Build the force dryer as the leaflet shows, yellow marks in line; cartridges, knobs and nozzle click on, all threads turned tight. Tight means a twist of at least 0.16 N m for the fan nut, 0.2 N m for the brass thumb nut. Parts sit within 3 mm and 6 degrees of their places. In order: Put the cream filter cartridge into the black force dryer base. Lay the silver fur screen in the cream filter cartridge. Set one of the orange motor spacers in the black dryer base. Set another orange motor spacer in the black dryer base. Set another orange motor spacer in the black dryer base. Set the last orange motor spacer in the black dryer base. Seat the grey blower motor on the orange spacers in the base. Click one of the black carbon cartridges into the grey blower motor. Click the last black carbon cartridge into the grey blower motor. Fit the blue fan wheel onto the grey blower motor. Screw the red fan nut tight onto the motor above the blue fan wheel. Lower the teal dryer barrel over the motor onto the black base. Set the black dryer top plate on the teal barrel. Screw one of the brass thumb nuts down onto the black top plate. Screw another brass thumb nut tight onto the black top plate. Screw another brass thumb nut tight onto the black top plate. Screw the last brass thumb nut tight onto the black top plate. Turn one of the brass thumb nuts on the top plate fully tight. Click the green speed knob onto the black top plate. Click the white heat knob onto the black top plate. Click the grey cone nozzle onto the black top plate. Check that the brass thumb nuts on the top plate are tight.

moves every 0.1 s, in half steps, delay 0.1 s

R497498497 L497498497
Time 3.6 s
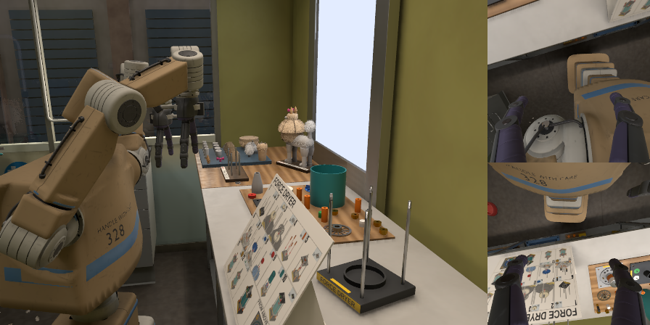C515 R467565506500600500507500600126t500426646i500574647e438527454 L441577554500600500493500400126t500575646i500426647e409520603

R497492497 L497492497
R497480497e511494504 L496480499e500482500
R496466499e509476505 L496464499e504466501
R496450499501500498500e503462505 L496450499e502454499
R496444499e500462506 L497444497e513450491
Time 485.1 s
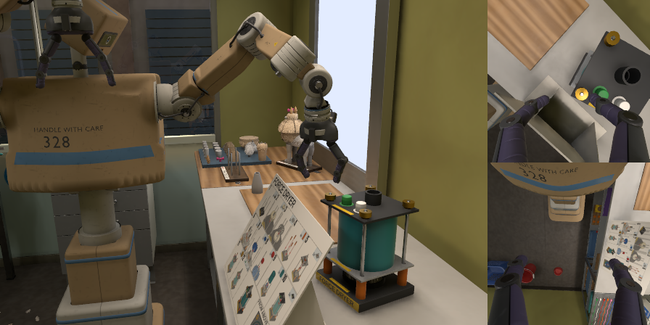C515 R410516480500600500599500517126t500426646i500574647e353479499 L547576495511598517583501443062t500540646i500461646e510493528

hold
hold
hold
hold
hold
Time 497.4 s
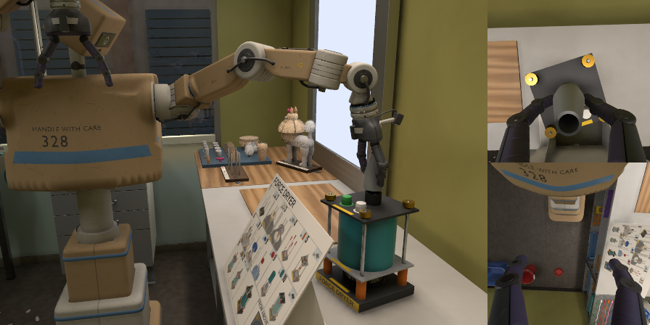C515 R409516481500600500599500517126t500426646i500574647e352479500 L577574482520598503517499401041t500529645i500472646e510507514

hold
hold
hold
L498502506
L500506506502498500500
L498510506
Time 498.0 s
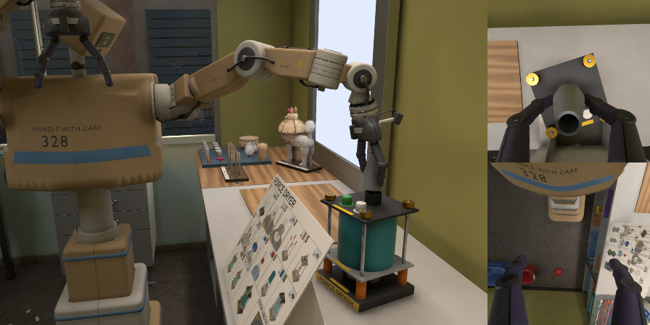C515 R409516481500600500599500517126t500426646i500574647e352479500 L578575482520598503517499401041t500529645i500472646e510508514

L496510504
L496512504
L496510502
hold
L494500504
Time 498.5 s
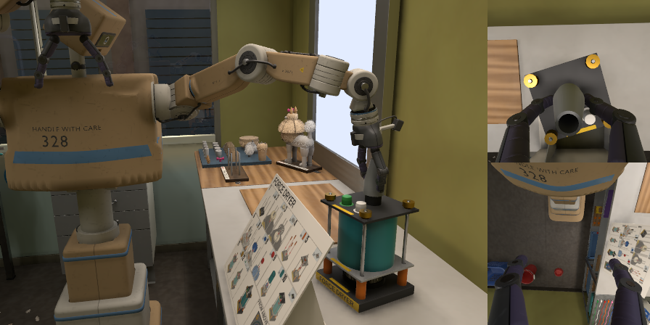C515 R409516481500600500599500517126t500426646i500574647e352478500 L578578482520598504518500402041t500529645i500472646e511509514

hold
hold
L496504502t500472489i500540482
L496512502t500465484i500549473
L496516504t500464483i500550472
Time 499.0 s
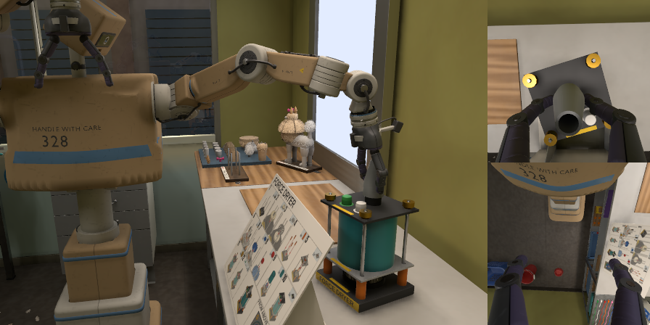C515 R409516481500600500599500517126t500426646i500574647e352478500 L578579482520598504518500402040t500529645i500472646e511509514

L496520504
L498524504
L496524504
L496528506
L496532506
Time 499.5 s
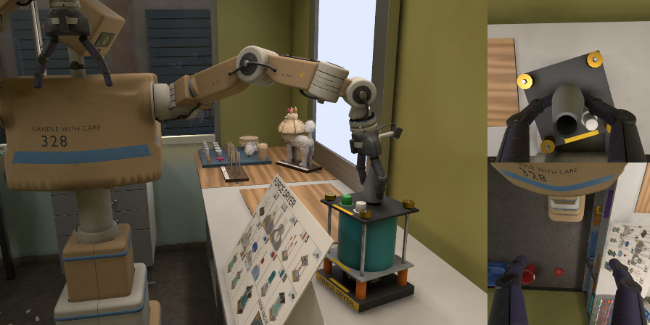C515 R409516481500600500599500517126t500426646i500574647e352479500 L578583482521598503518499402040t500528644i500471646e512511514

L496524506
hold
hold
hold
L496510504
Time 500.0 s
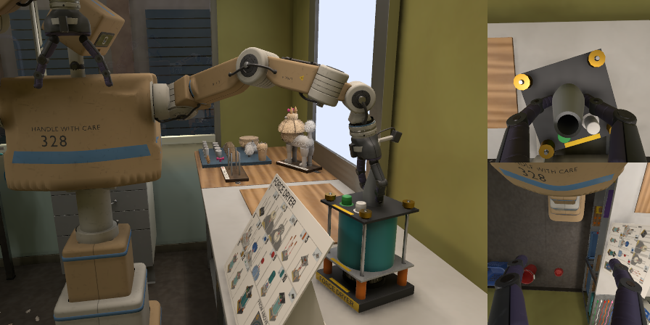C515 R409516481500600500599500517126t500426646i500574647e352479500 L578585482521598503518499402040t500528644i500472645e512512514

L496502504
L496496504
L496490506
L494490504
L494490504
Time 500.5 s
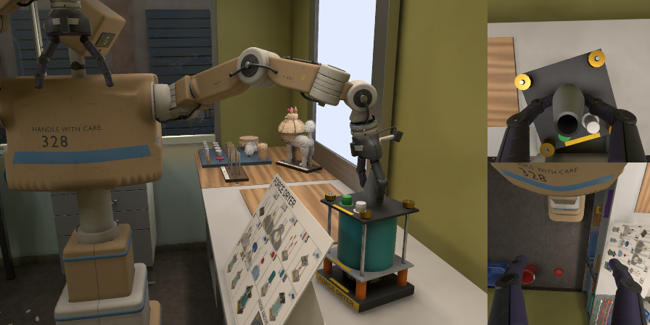C515 R409516481500600500599500517126t500426646i500574647e352479500 L578584482520598504518500402040t500528644i500472646e512511514

hold
hold
hold
L496494504t500472490i500541482
L496496504t500490497i500515496
Lt500501500i500499500
